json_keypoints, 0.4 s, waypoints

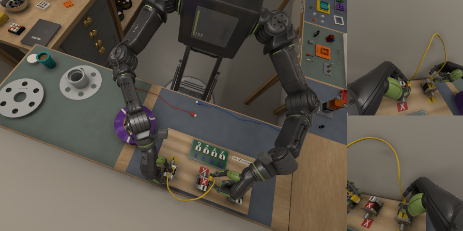R 685 26 103, 7 71 -70, 100 -4 5, 10, tips 15 29 124, 15 65 125, 6 43 73, -10 41 66, -21 40 58. L 650 178 131, 4 -76 -65, -100 -7 2, 3, tips 13 -33 124, 16 -57 126, 6 -45 63, -10 -43 56, -22 -42 51. Base. Camera 688 5 717, -35 -5 -94, -33 94 7
{"right": {"points": [677.0, -59.5, 187.1, 670.3, 26.7, 102.5, 700.1, 25.4, 104.1], "thumb": [15.1, 28.9, 124.4], "index": [15.1, 64.7, 125.4], "middle": [6.3, 42.8, 73.4], "ring": [-9.6, 40.7, 66.0], "little": [-21.4, 39.9, 58.2]}, "left": {"points": [644.7, 268.8, 209.3, 638.2, 177.1, 131.3, 661.5, 178.8, 130.8], "thumb": [12.7, -32.6, 124.3], "index": [15.9, -57.1, 125.5], "middle": [6.5, -45.0, 62.6], "ring": [-10.4, -43.4, 55.5], "little": [-21.9, -41.6, 50.9]}, "base": [0.0, 0.0, 0.000]}

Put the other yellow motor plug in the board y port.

{"right": {"points": [675.7, -60.8, 185.0, 672.4, 25.3, 100.7, 695.3, 24.3, 101.9], "thumb": [15.1, 33.9, 124.4], "index": [16.1, 59.7, 125.4], "middle": [6.1, 43.2, 73.9], "ring": [-9.7, 40.6, 66.2], "little": [-21.4, 38.9, 59.2]}, "left": {"points": [644.7, 268.6, 209.3, 639.9, 177.1, 131.3, 659.9, 178.6, 130.9], "thumb": [15.2, -46.0, 120.2], "index": [18.0, -44.3, 120.8], "middle": [6.4, -45.0, 62.5], "ring": [-10.6, -43.7, 55.1], "little": [-21.3, -40.8, 51.5]}, "base": [0.0, -0.1, 0.000]}
